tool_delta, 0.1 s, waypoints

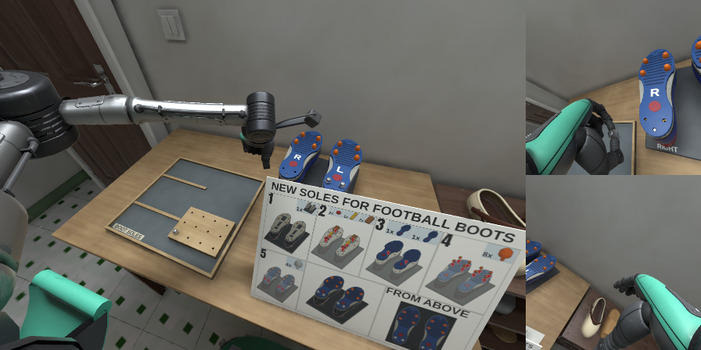R 462 3 208, 0 100 0, 34 0 94, 96, tips 15 -12 123, 21 106 124, 4 106 125, -13 107 122, -28 104 102. L -9 369 420, 1 100 0, 15 0 -99, 4, tips 18 -33 106, 19 -59 108, 6 -45 63, -10 -42 56, -22 -42 51. Base. Head 20 39. Camera 554, -3 71 71, 100 4 0

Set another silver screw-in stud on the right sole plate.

R499499499500500500500 L554502503500500475496t500494497i501509495m500501501r500500500l501501500 B500500501 E499499
